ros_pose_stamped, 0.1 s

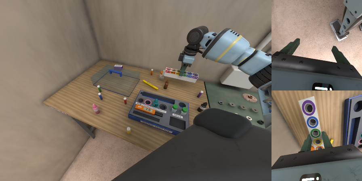R 489 -529 938, 1 -1 -100, -63 77 -2, 34. L 1 290 350, 33 -2 -94, -63 -75 -21, 110. Base. Camera 200 -39 1269, 62 -33 -71, -48 -88 0
right_pose: {position: {x: 0.4894, y: -0.5288, z: 0.9379}, orientation: {x: -0.337, y: 0.941, z: -0.008, w: 0.004}}
right_gripper: {position: 0.0338}
left_pose: {position: {x: 0.0008, y: 0.2896, z: 0.3499}, orientation: {x: -0.921, y: 0.350, z: -0.162, w: 0.050}}
left_gripper: {position: 0.1100}
base: {forward: 0.0000, left: 0.0000, turn_left: 0.000}

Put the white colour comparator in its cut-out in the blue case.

right_pose: {position: {x: 0.4788, y: -0.4730, z: 0.9389}, orientation: {x: -0.337, y: 0.941, z: -0.005, w: 0.004}}
right_gripper: {position: 0.0279}
left_pose: {position: {x: 0.0007, y: 0.2897, z: 0.3498}, orientation: {x: -0.921, y: 0.350, z: -0.162, w: 0.050}}
base: {forward: 0.0002, left: -0.0001, turn_left: 0.000}
